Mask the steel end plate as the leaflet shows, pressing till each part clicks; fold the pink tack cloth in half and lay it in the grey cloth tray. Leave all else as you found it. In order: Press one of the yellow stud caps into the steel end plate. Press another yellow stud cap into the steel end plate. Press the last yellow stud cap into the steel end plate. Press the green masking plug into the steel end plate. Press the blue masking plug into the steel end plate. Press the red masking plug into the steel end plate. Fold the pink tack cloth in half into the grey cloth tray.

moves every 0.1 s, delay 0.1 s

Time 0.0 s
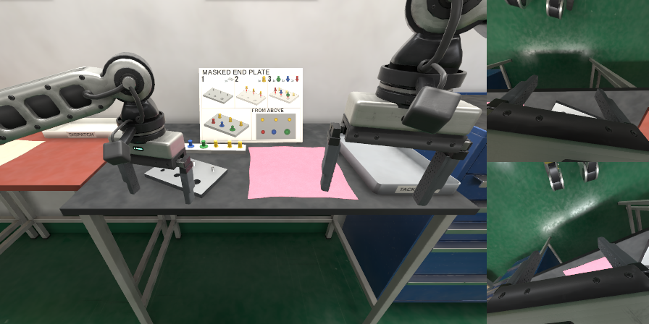C532 R547552309500600500403500524110e604509267 L462573331500600500403500524110e399534300

hold
B504500499
B514500498
B528500495
B542500493
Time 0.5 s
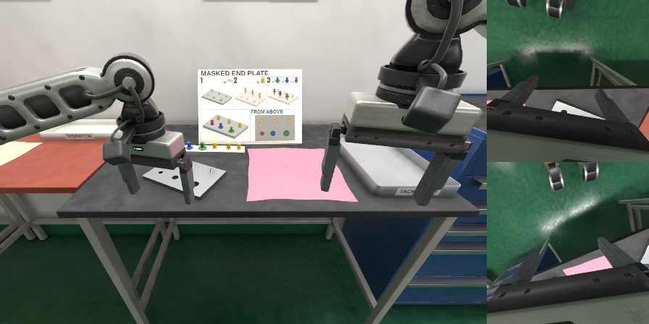C532 R547552309500600500403500524110e604509266 L462573331500600500403500524110e399535299

B552500491
B558499491
B561499490
B561499490
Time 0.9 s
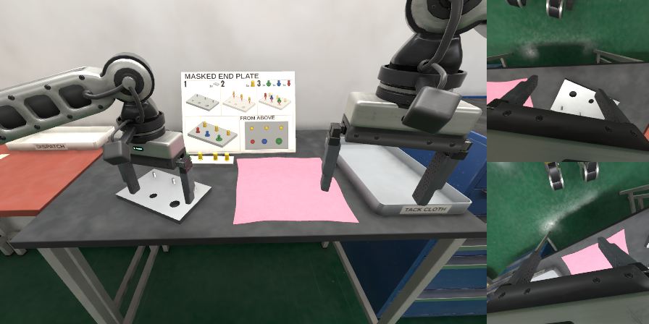C532 R547552309500600500403500524110e604509264 L462573331500600500403500524110e398534296

B557500490
B549500492
B538500493
B525500496
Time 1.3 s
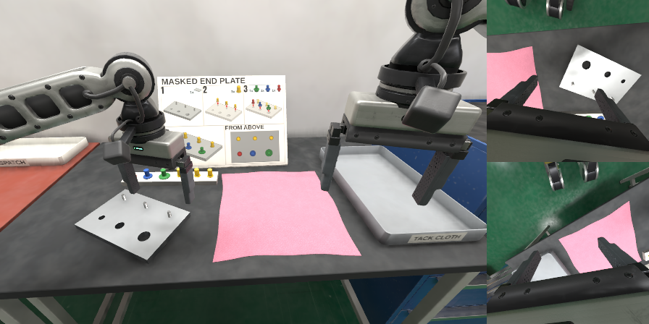C532 R547552309500600500403500524110e604509265 L462573331500600500403500524110e399534297

B512500498
hold
hold
hold
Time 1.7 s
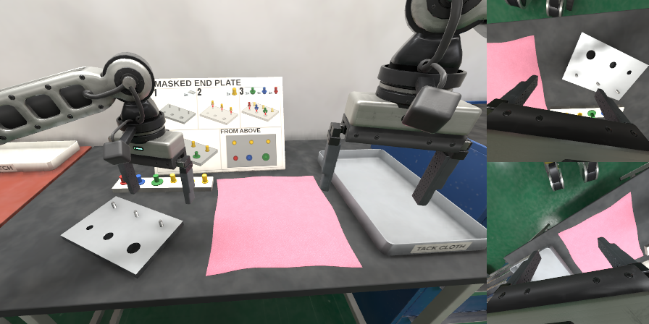C532 R547552309500600500403500524110e605509267 L462573331500600500403500524110e399534300

hold
hold
hold
L503505512502500500500
L507510525503499499460
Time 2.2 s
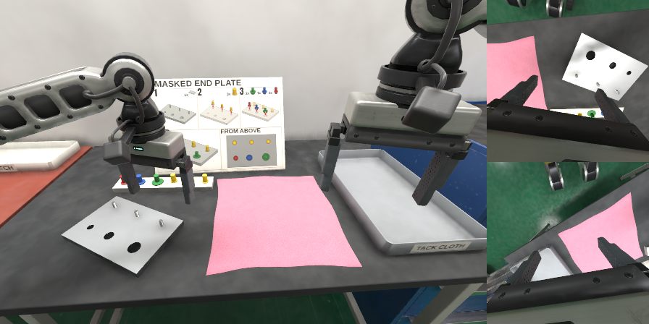C532 R547552309500600500403500524110e604509267 L462573331500600500403500524110e399534300

L508512528504499499460
L507511527504499499460
L508511530505499499460
L509511534505499499464
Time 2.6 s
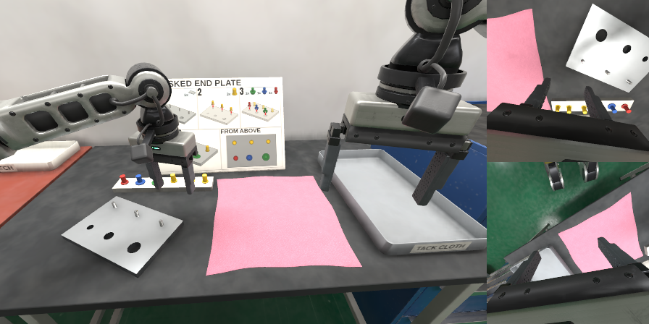C532 R547552309500600500403500524110e605509267 L466578343501600506402500522050e403536303

L511512540506499499500
L512512546507498498500
L513511549508498498500
L512510548507498499500
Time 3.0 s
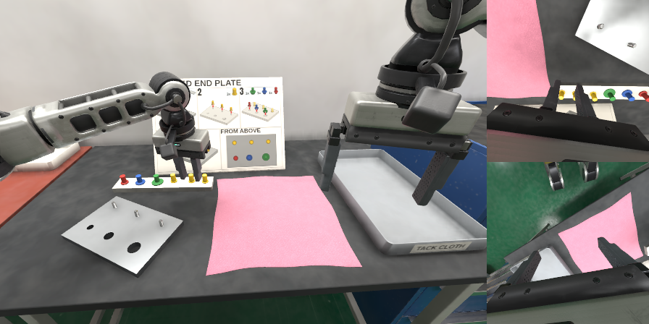C532 R547552309500600500403500524110e604509267 L470583361503599514402500520029e411538309

L510511539506499499500
L507511527505499499500
L504507514
L501503505
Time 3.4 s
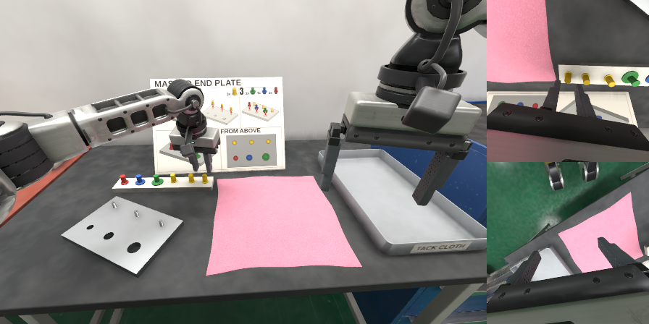C532 R547552309500600500403500524110e604509267 L474588376504598521402500518029e420540313

hold
hold
hold
hold
L501507499500500500497
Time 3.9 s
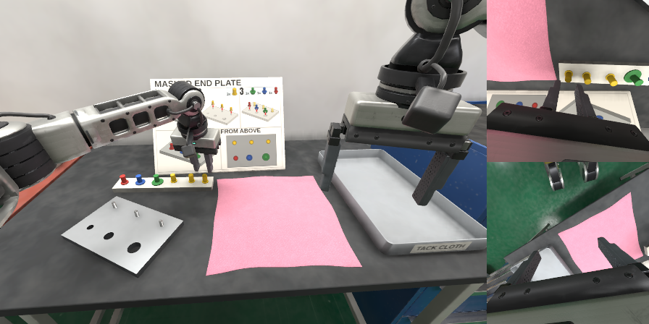C532 R547552309500600500403500524110e604509267 L474588376504597522402500518029e421541314

L501515498
L500520499500500500497
L500518500
L500511500500500500497
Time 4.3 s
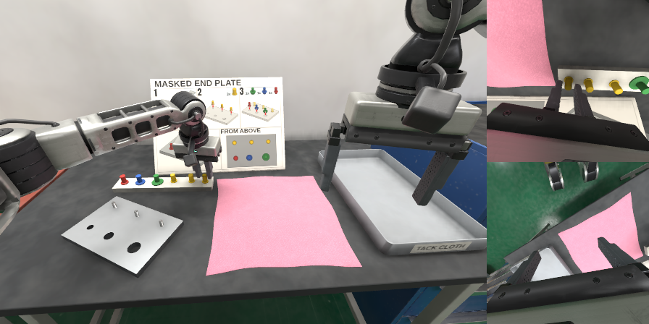C532 R547552309500600500403500524110e605509267 L474595376504598522402500518023e421543313

hold
hold
L500500500500500500497
hold
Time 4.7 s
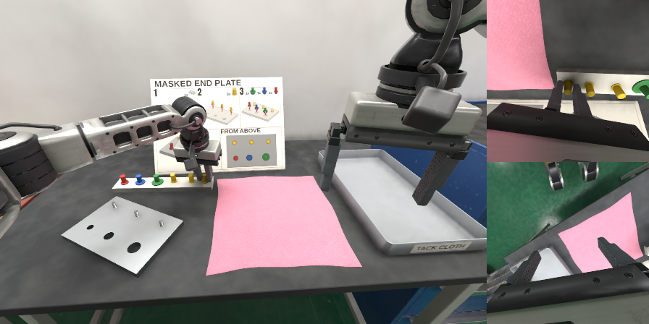C532 R547552309500600500403500524110e605509267 L474596376504597522402500518017e421544313

L500500500500500500497
hold
hold
L500500500500500500497
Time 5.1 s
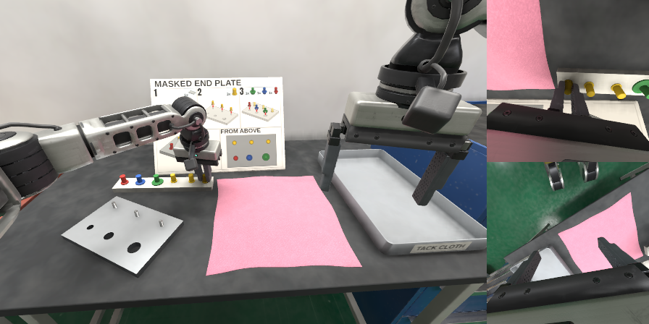C532 R547552309500600500403500524110e605509267 L474596376504597522402500518014e421544313

hold
hold
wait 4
L500485500
L499471498
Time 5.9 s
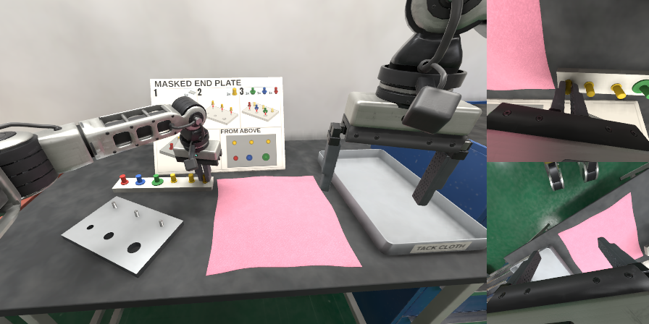C532 R547552309500600500403500524110e605509267 L474596376504598522402500518011e421544313

L495468487
Re500500500 L488475474500498500500e476487489
L482485463500497500500
L479495455500497500500
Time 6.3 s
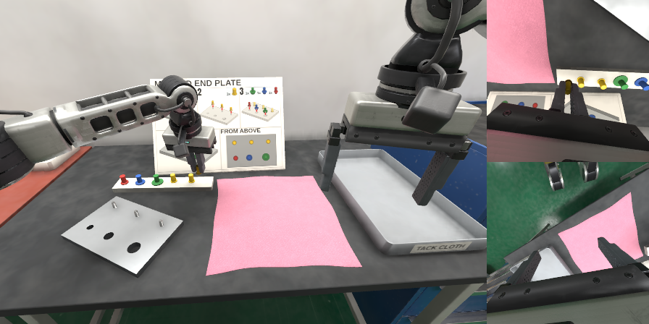C532 R547552309500600500403500524110e605509267 L471584369504597523401500516011e416539311

L478500451500497500500
L478501450499496500500
L478501451499496500500
L479503453499497500500
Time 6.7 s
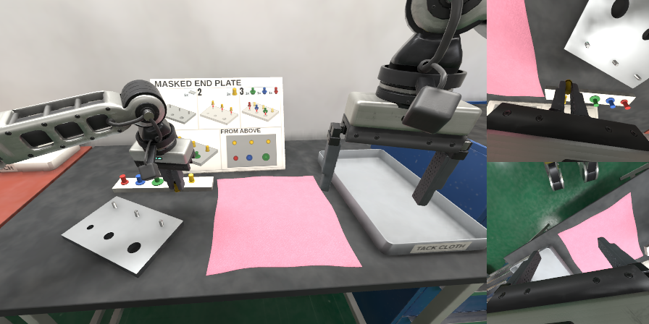C532 R547552309500600500403500524110e605509267 L462583348503597523401500511011e400539301

L484512465499498500500
L491520480499498500500
L496517492
hold
